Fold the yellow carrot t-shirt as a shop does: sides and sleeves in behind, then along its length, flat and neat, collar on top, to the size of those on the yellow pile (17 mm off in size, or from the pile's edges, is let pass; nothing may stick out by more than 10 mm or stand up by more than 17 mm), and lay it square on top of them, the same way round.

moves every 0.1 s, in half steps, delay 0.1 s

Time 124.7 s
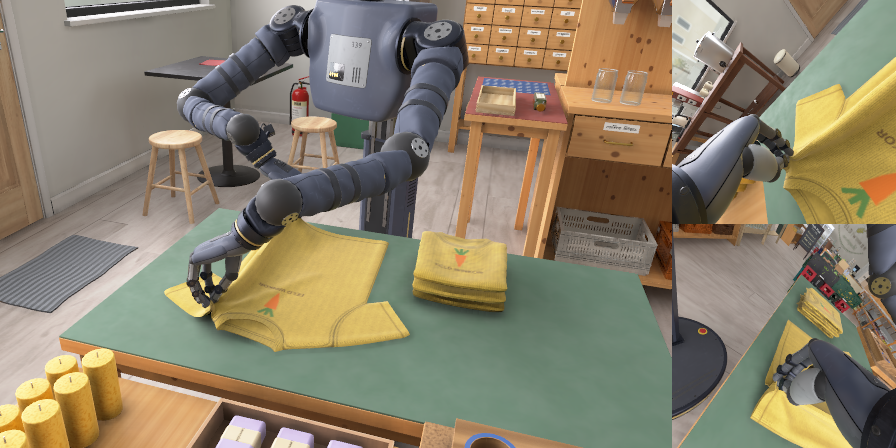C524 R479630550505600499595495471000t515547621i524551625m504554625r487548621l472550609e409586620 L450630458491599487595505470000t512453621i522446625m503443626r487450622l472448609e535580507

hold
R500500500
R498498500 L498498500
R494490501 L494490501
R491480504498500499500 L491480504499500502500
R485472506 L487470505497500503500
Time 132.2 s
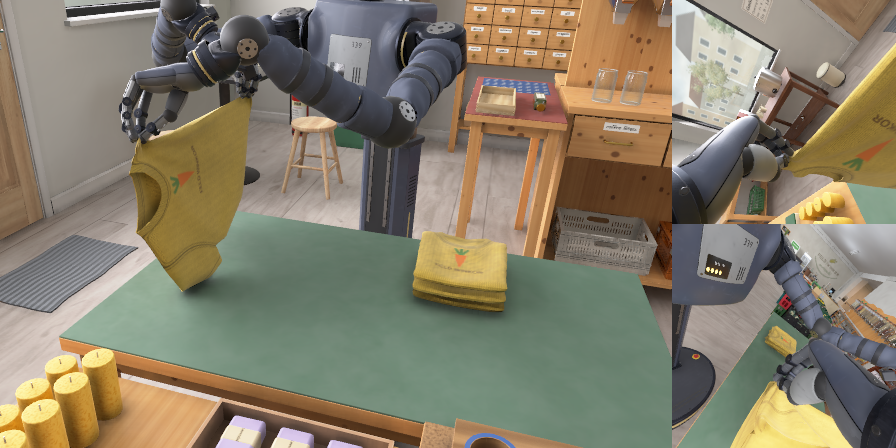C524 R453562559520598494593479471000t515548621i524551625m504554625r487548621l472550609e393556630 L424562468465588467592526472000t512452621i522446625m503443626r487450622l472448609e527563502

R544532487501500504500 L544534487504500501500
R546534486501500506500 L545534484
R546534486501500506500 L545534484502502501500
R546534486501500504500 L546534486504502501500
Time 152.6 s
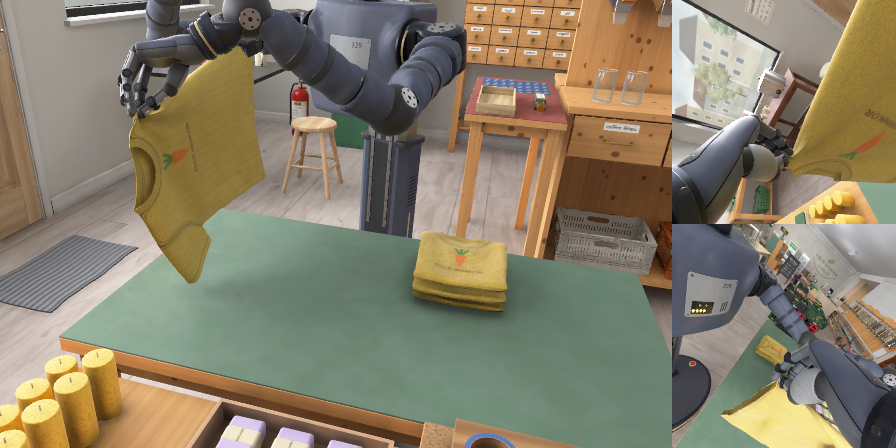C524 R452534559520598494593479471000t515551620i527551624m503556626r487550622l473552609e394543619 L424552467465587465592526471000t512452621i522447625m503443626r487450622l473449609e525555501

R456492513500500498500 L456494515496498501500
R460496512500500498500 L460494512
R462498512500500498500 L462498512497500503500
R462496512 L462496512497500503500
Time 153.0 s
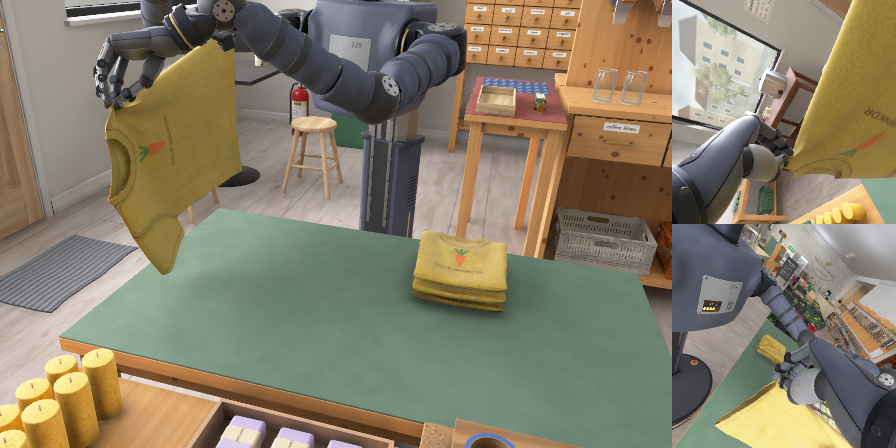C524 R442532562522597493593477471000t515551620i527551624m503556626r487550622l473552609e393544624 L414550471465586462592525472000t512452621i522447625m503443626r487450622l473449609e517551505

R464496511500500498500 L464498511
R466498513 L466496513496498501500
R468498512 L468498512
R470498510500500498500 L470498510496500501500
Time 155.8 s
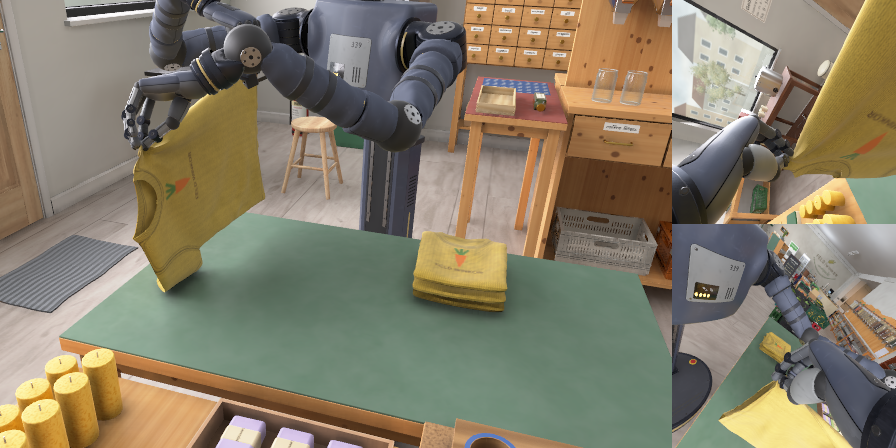C524 R457548558520598494593479471000t515551620i527551624m503556626r487550622l473552609e395552622 L426566467464587466592527471000t512452621i522447625m503443626r487450622l473449609e530565502

R550532485500500502500 L544532485504502501500
R548534486 L545532484504500501500
R548534486499500502500 L545534484504500499500
R548534486499500504500 L544534487504502499500
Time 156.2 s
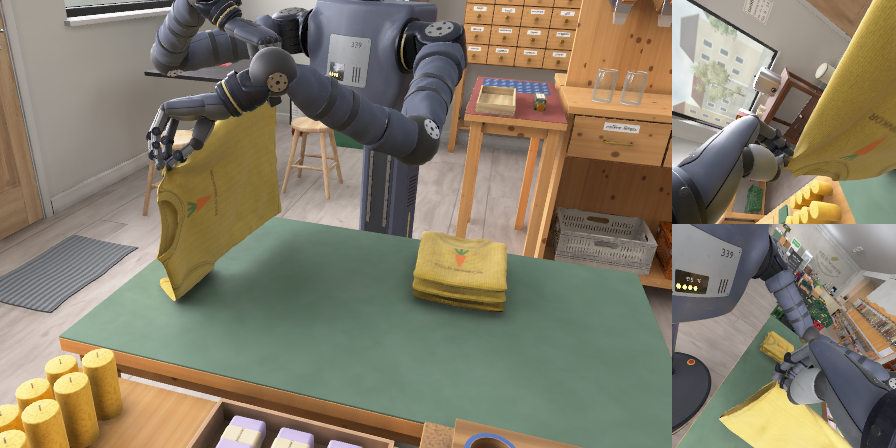C524 R466555555519598495594480471000t515551620i527551624m503556626r487550622l473552609e397555616 L435572464463588469592528471000t512452621i522447625m503443626r487450622l473449609e539571501

R546534486 L542534487504502501500
R546534486500502502500 L542534485504500501500
R545534489 L540534486
R543532489500500502500 L540534486504502499500
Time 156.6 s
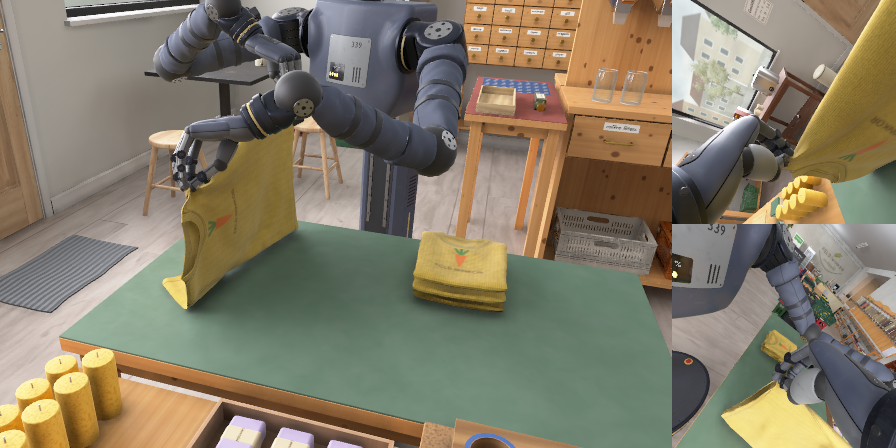C524 R477563551516599495594483471000t515551620i527551624m503556626r487550622l473552609e400558610 L445581461463589472591529472000t512452621i522447625m503443626r487450622l473449609e547576501

R540534488 L538534488
R540534488e515510478 L538534488502500501500
R540534488 L538536488504500501500
R541534490500500502500 L536536487
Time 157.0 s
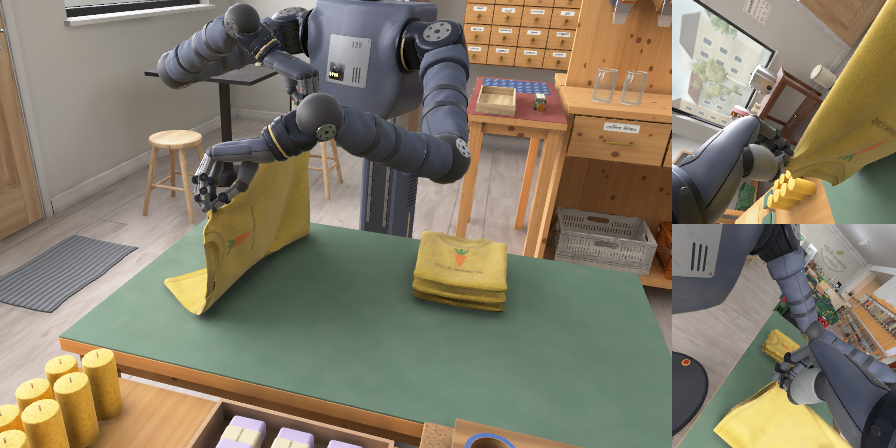C524 R486571549516599496594484471000t515551620i527551624m503556626r487550622l473552609e404560605 L454588458463589474591530472000t512452621i522447625m503443626r487450622l473449609e554580502

R538536488 L536534487502500500500
R538536488 L536536489502502500500
R539536490 L534536489504502499500
R539538490499500502500 L534536489
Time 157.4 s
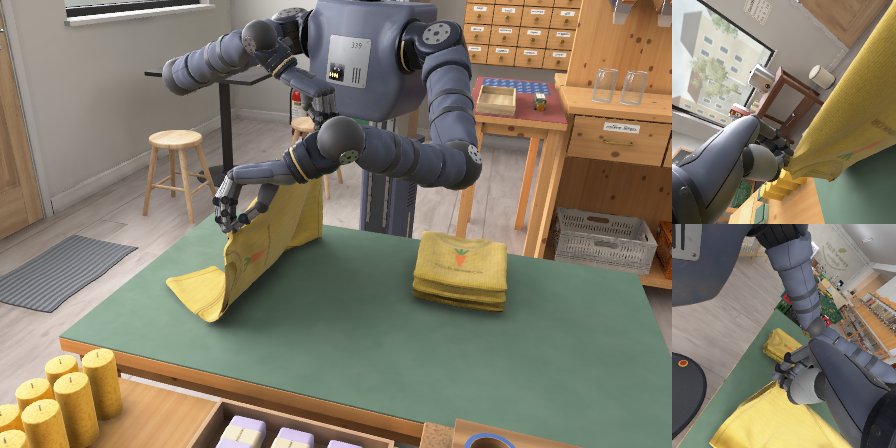C524 R495579546515599496594485471000t515551620i527551624m503556626r487550622l473552609e408564599 L462596456462590476591531471000t512452621i522447625m503443626r487450622l473449609e560583504

R540538488 L532536490504500499500
R540538488500500502500 L532536490
R538540488 L532536488502502501500
R540540488 L532536488502502501500
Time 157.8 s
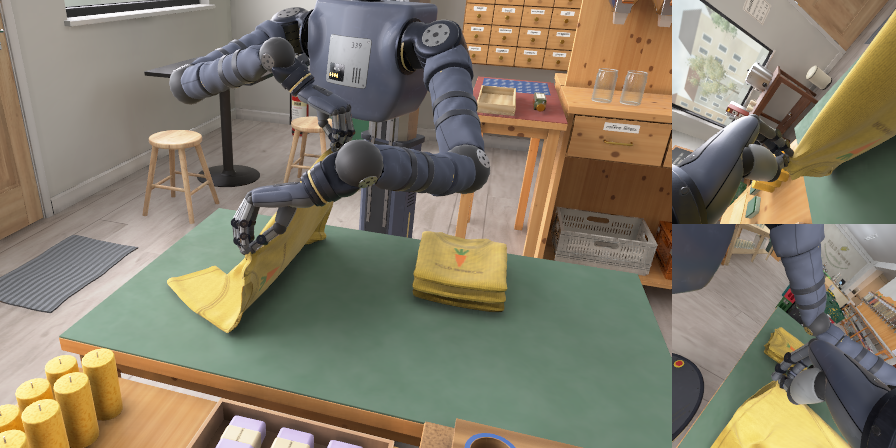C524 R504587543513599496595486471000t515551620i527551624m503556626r487550622l473552609e414567594 L469604453463590479591531472000t512452621i522447625m503443626r487450622l473449609e565585505

R543542489500500502500 L530540490504500501500
R541542490 L530540490
R541544490 L530540490502500501500
R540544488499500502500 L529538491502502501500
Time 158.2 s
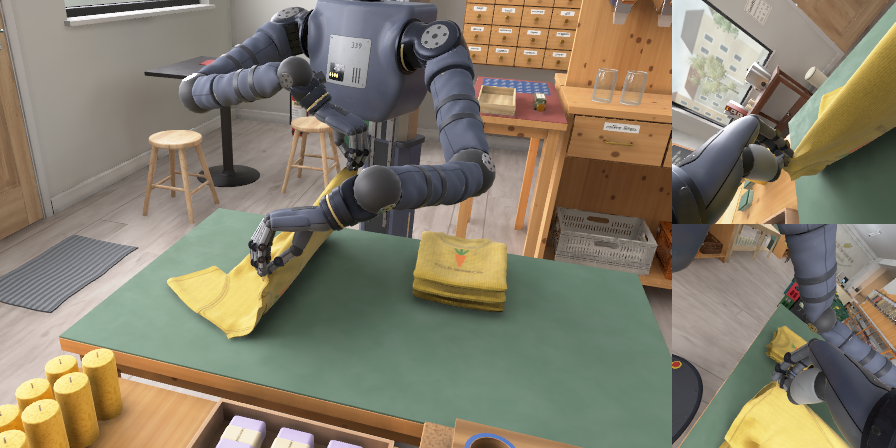C524 R511595541512599497595488471000t515551620i527551624m503556626r487550622l473552609e420572590 L475611451462590481590532472000t512452621i522447625m503443626r487450622l473449609e568588507

R538542488 L527538491
R537542491 L525534492502500500500
R537542491500502502500 L525532494504500499500
R535540491 L525528492504502501500
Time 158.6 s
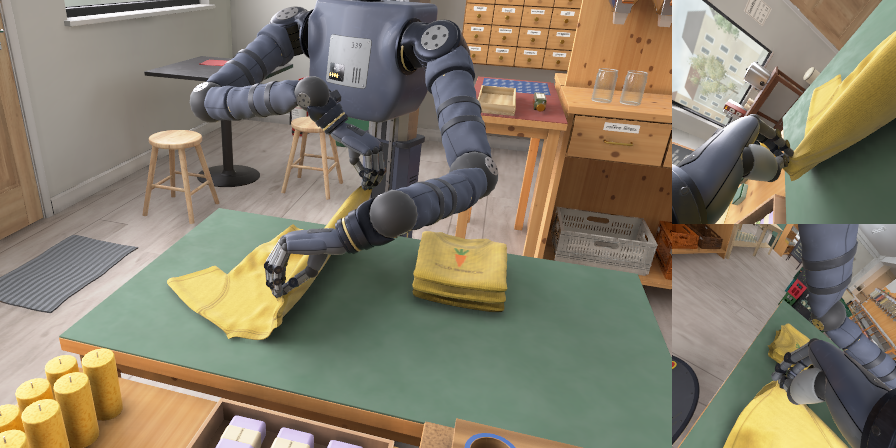C524 R521606538511599497595489471000t515551620i527551624m503556626r487550622l473552609e427576587 L482621449461590483590534472000t512452621i522447625m503443626r487450622l473449609e570590509

R532538490 L523526492
R530538490500500500500 L521526493502500501500
R529536493 L519524495
R529536493 L519524495502502500500
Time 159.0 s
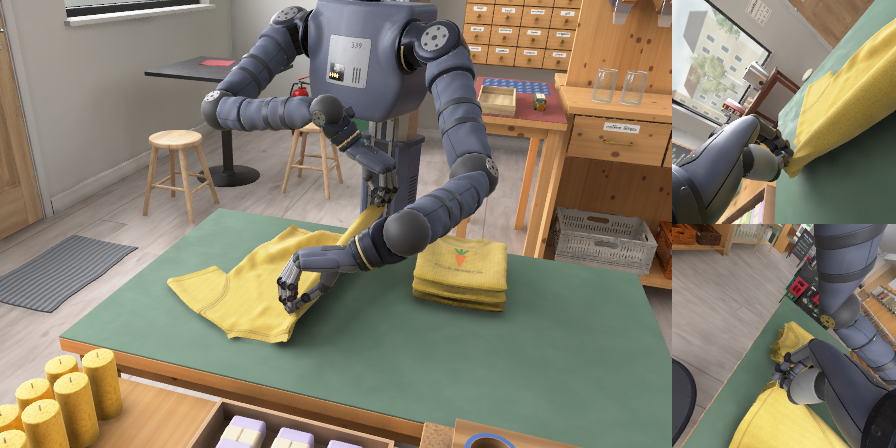C524 R528615536510599497595490470000t515551620i527551624m503556626r487550622l473552609e434580584 L487627447460591486589535472000t512452621i522447625m503443626r487450622l473449609e570591510

R529536493 L521522493502502500500
R527536493500500502500 L519520493502500501500
R527534491 L517520494502500501500
R527532491 L517520496
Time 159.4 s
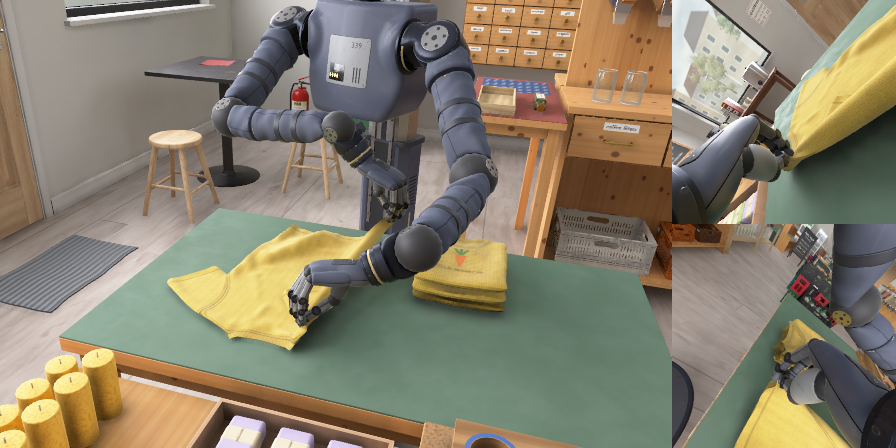C524 R534623534509600498595491470000t515551620i527551624m503556626r487549622l473552609e440584583 L492632446459591488589536472000t512452621i522447625m503443626r487450622l473449609e570591510

R523534494e524508496 L515516496502502500500
R523534494 L515514496504502501500
R521532495498500500500 L513512495
R517524496 L511510495
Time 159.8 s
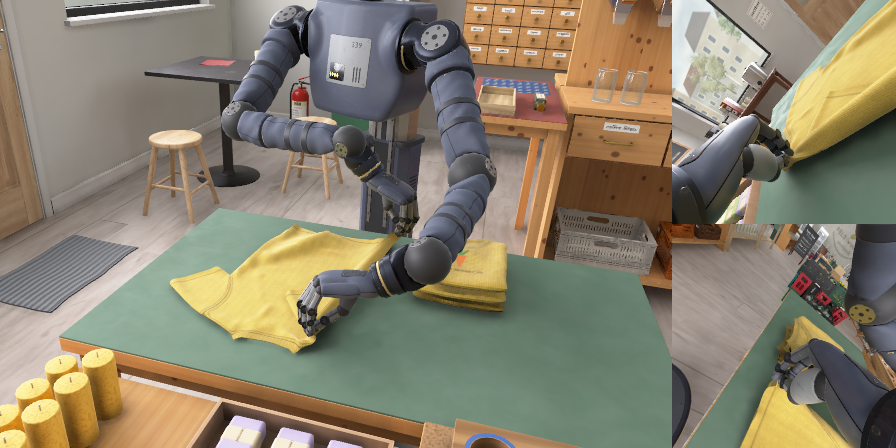C524 R540630532509600498595491470000t515551620i527551624m503556626r487549622l473552609e446586582 L495635445459591490588537472000t512452621i522447625m503443626r487450622l473449609e569590510

R510512498
R502502500500500500500 L502500500
hold
L500500500502500500500
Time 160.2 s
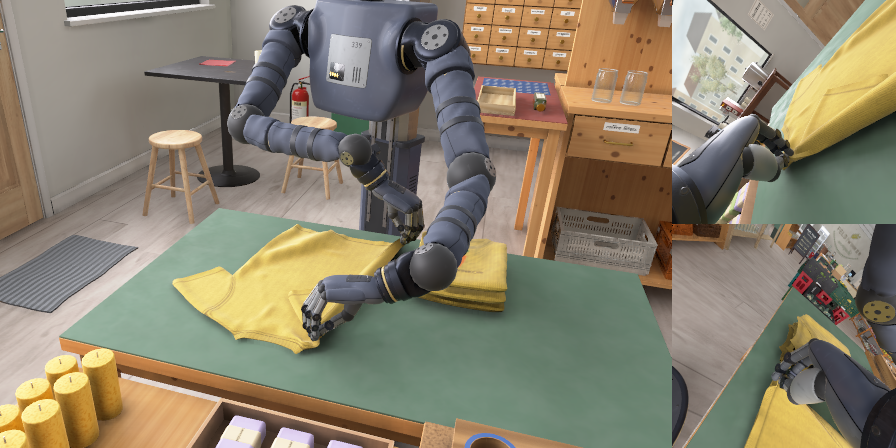C524 R542634531508600498595491470000t515551620i527551624m503556626r487549622l473552609e449587582 L497637445458590491588538472000t512452621i522447625m503443626r487450622l473449609e569590509

hold
hold
R495490503500500498500
R491480504499500496500
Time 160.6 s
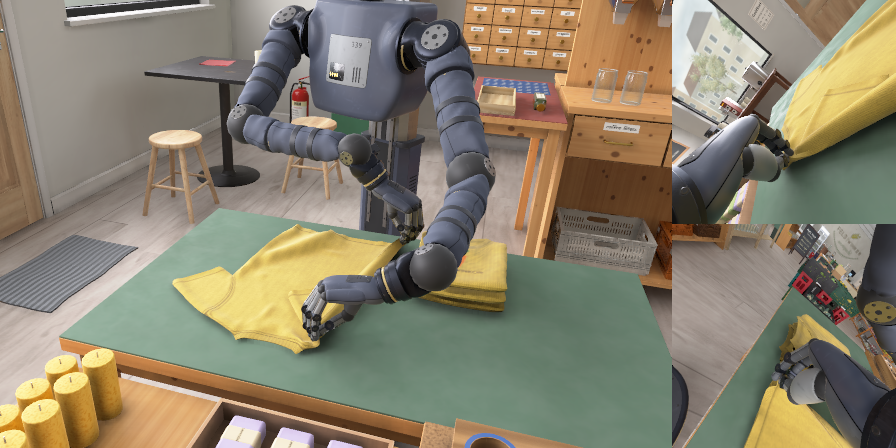C524 R542634531508600498595491470000t515551620i527551624m503556626r487549622l473552609e449587582 L497637445459591491588538472000t512452621i522447625m503443626r487450622l473449609e568590509

R487476505499500496500
R483478506499500496500
R481482505499500494500
R481484507499500494500
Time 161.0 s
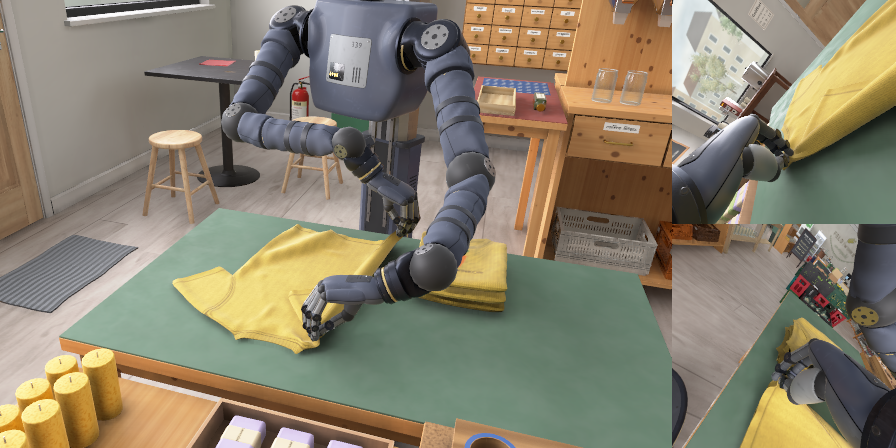C524 R540630532511599497595489471000t515551620i527551624m503556626r487549622l473552609e445586583 L497637445459591491588538472000t512452621i522447625m503443626r487450622l473449609e568590509

R479484507499500496500
R475484508499500496500
R471486509499500494500
R468488510499500494500
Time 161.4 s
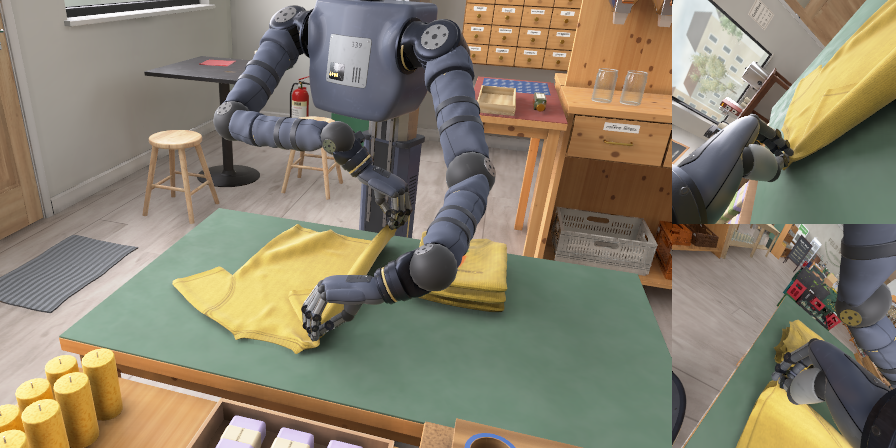C524 R536626533514599496594485471000t515551620i527551624m503556626r487549622l473552609e439586586 L497637445459591491588538472000t512452621i522447625m503443626r487450622l473449609e568590509

R468492510499500494500
R470494510499500494500
R471500509499500494500
R471504509499500494500
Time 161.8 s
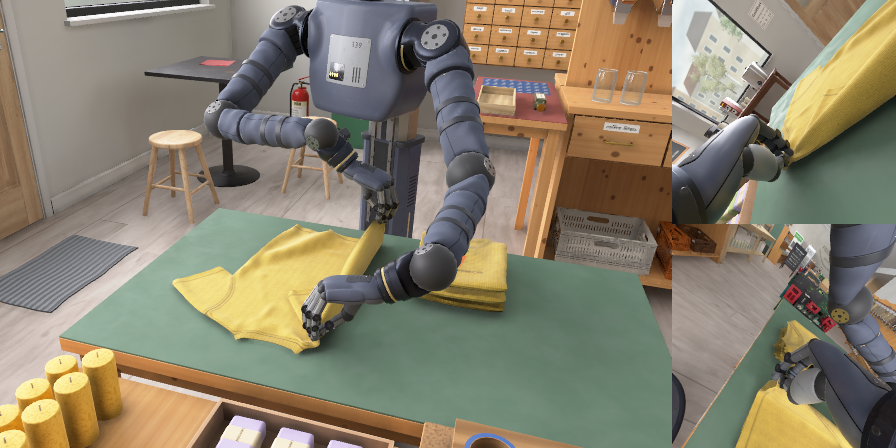C524 R529624535519598494594481471000t515551620i527551624m503556626r487549622l473552609e432587591 L497637445459591491588538472000t512452621i522447625m503443626r487450622l473449609e568590509

R473508509499500494500
R473510509499500494500
R475512508499500494500
R475514508499500494500
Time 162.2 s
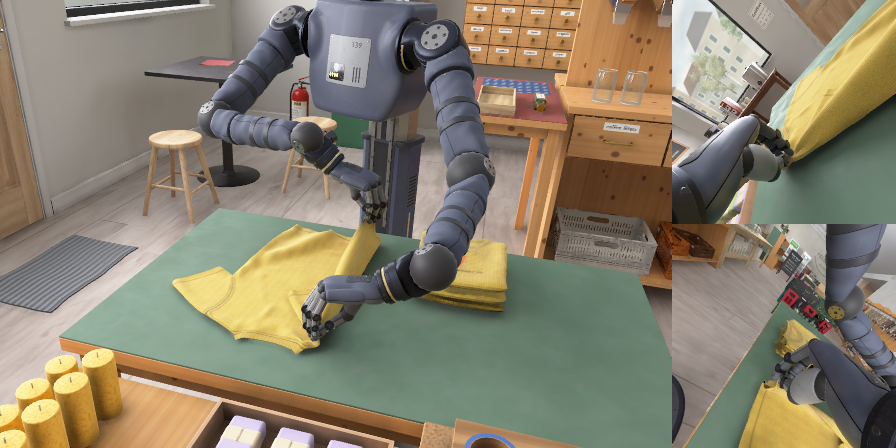C524 R522625538523597493593475471000t515551620i527551624m503556626r487549622l473552609e428589596 L497637445459591491588538472000t512452621i522447625m503443626r487450622l473449609e568590509

R477516508499500494500
R479516507499500494500
R481516505499500496500
R483516506499500496500
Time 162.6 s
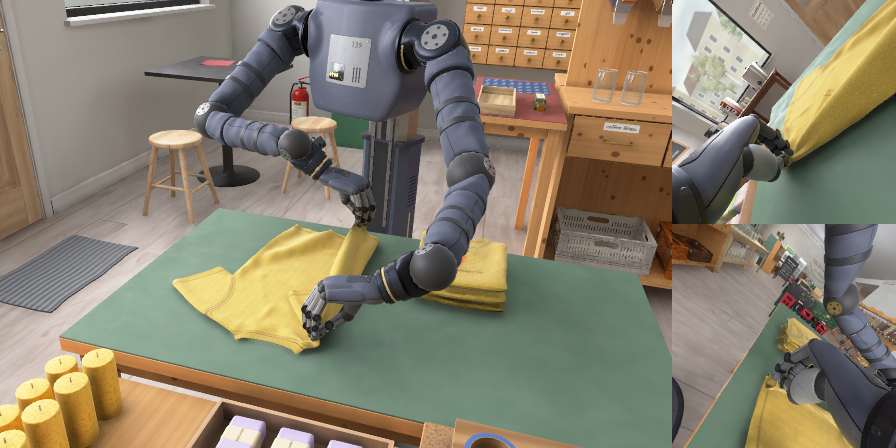C524 R517628539528596491591471471000t515551620i527551624m503556626r487549622l473552609e424591602 L497637445459591491588538472000t512452621i522447625m503443626r487450622l473449609e568590509

R483518506
R485518506499500496500
R485520504e491504515
R485520504499500496500
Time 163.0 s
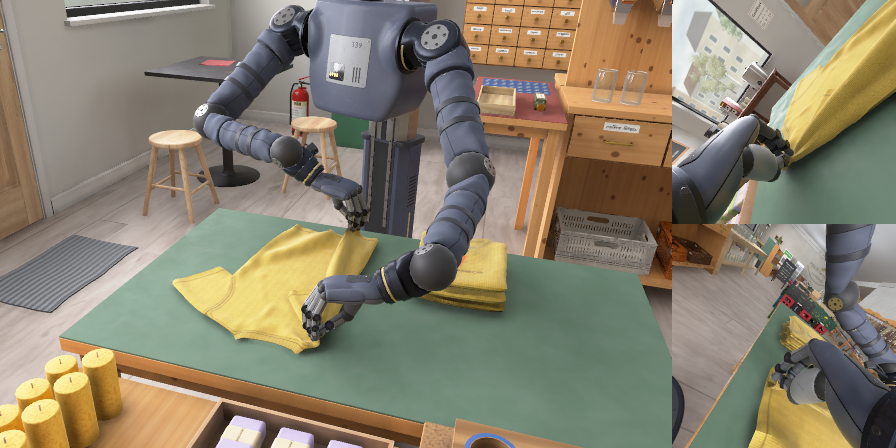C524 R514632540530595491591468472000t515551620i527551624m503556626r487549622l473552609e423593607 L497637445459591491588538472000t512452621i522447625m503443626r487450622l473449609e568590509

R486520503
R489522505500500498500
R495514503500500498500
hold
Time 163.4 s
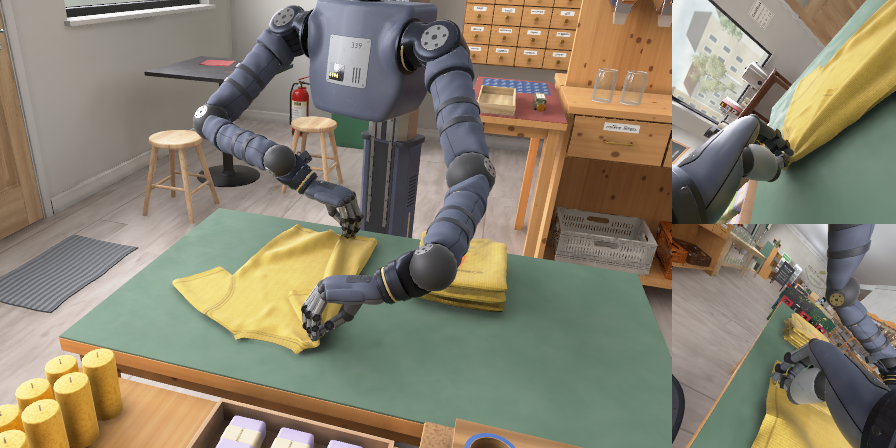C524 R511636541532594490590467472000t515551620i527551624m503556626r487549622l473552609e422594610 L497637445459591491588538472000t512452621i522447625m503443626r487450622l473449609e568590509

R500500500
hold
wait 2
Rt504517491i493489495m502490496r500501500l500501500 Lt506479489i498514493m502511495r500499500l499499500
Rt502503498i494496498m501495497r500504500l499504500 Lt504494497i498506497m501506497r500496500l499495500
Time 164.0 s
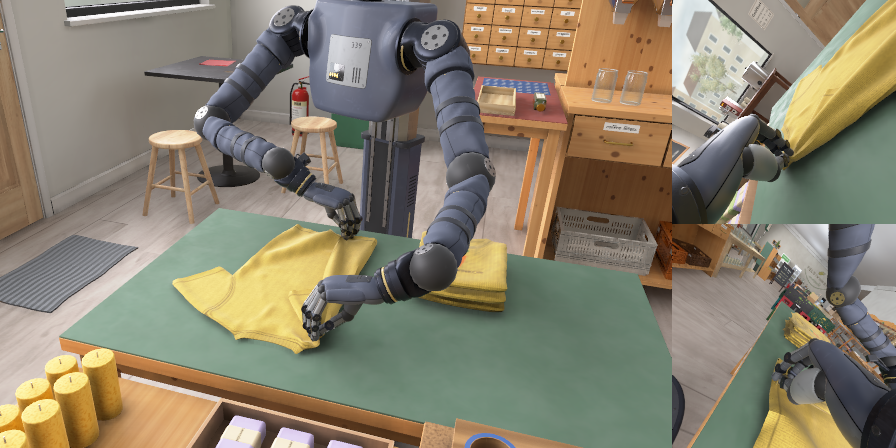C524 R511637541533594490590466472000t515551620i527551624m503556626r487550622l473552609e422595610 L497637445459591491588538472000t512452621i522447625m503443626r487450622l473449609e568590509

Rt501489503i496503500m501499499r500507500l499507500 Lt503508502i498498500m501501499r500493500l499494500
Rt502485505i498504501m501499499r500507499l500505500 Lt502511503i498496501m500500499r500494500l499494500
Rt503483506i499505501l501504500 Lt504512504l501496500
Rt504485504i499504500m501500499r500503500l501503500 Lt502509503i500497501m500498500r500497500l501496500
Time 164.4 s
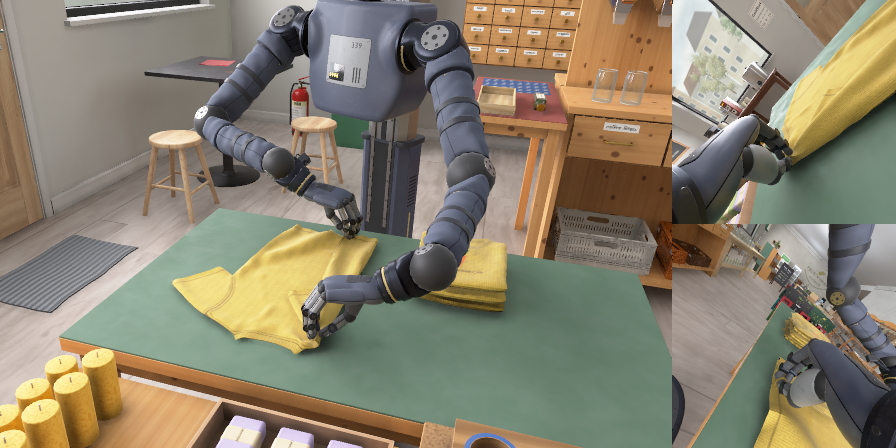C524 R511637541533594490590466472001t513541623i521556625m504557626r487557621l472558609e422595610 L497637445459591491588538472003t514461623i521444625m504443625r487443621l472442609e568590509

Rt501493501i500504500m500503499r500503500l500504500 Lt501505501i500497500m500497500r500497500l501496500
R498498500t500499499i500504500 Lt500501500r500497500
Rt499502499
Rt500500499i500502500m500503500r500502500l500503500
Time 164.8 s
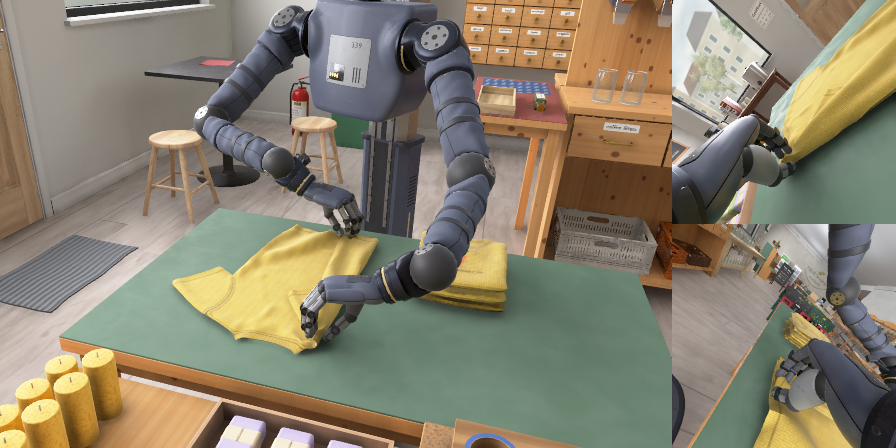C524 R511637541533594490590466472013t515532625i521561625m504560625r487560621l472562609e422595610 L497637445459591491588538472012t515467625i521441625m504440625r487440621l473438609e568590509

Rt500498500i500502500m500504500r500503500l500503500 Lt500502499i500497500m500497500r500497500l500497500
R498500500i500501500m500502500 L502500500
hold
Rt500498500i500502500m500501500r500503500l500503500 Lt500502500i500498500m500499500r500499500l500499500
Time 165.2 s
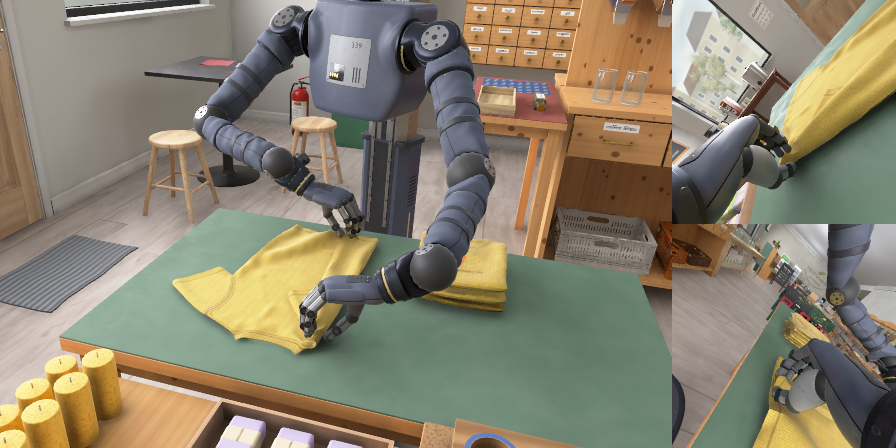C524 R510637541533594490590466472017t515531624i521563625m504563625r487563621l472565609e422594610 L497637445459591491588538472016t515468624i521438625m504438625r487437621l473435609e568590509

Rt500497500i500503500m500502500 L500498500t500503500i500497500m500497500r500497500l500497500
R499498502t500498500i500502500 L502498500i500498500m500498500r500498500l500498500
R497496503t500497500i500502500m500502500r500502500l500502500 L502494500500500498500t500503500i500498500m500498500r500497500l500497500
R494492501i500502500 L502490500499500494500i500498500m500498500
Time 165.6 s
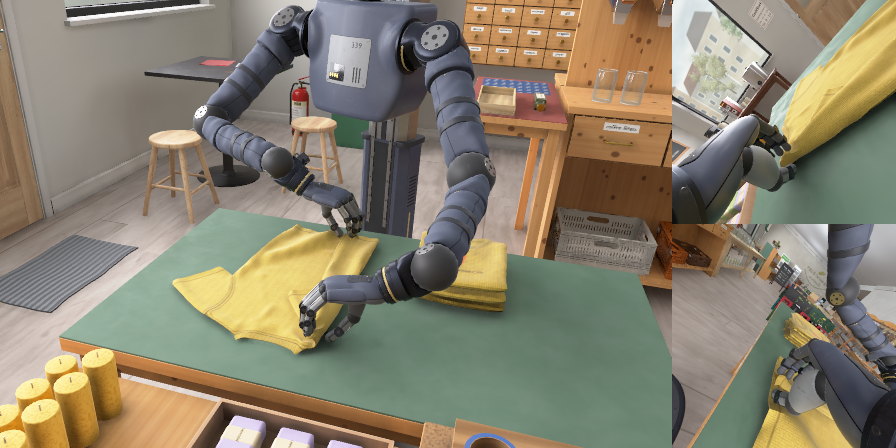C524 R510637541533594490590466472021t515529624i521565625m504565625r487566621l472568609e422594611 L497637444459591491588538472021t515471624i521435625m504435625r487435622l473433609e569590509

R492484502t500497500i500503500m500503500r500503500l500503500 L504484499499500494500t500502500
R491476504 L504478499499500494500i500498500m500498500r500499500l500499500
R491470506t500498500i500503500m500502500r500503500l500503500 L506472500499500494500l500499500
R489468507 L506468499497500495500
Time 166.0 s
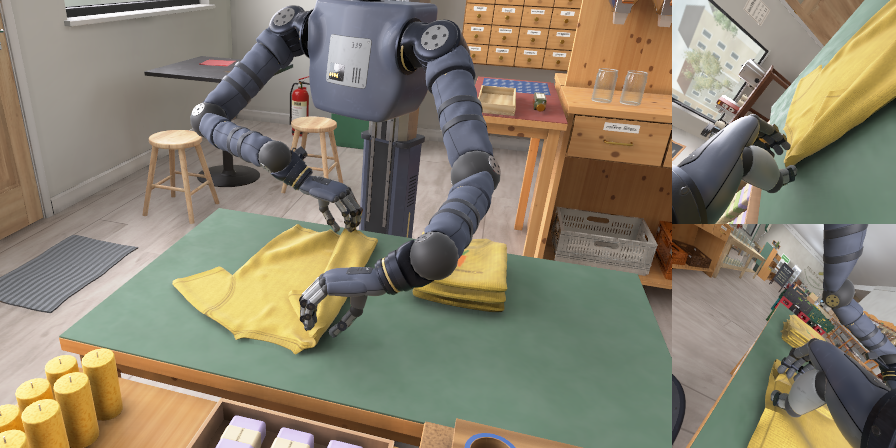C524 R509633542533594490590466472027t515526624i521568625m504568625r487569621l472570609e420593611 L498633444463592490590533472025t515473624i521433625m504433625r487433622l473431609e570589508

R493476504t500499500i500501500m500501500 L504476499
R497490503 L502490500500500498500
hold
L500500500
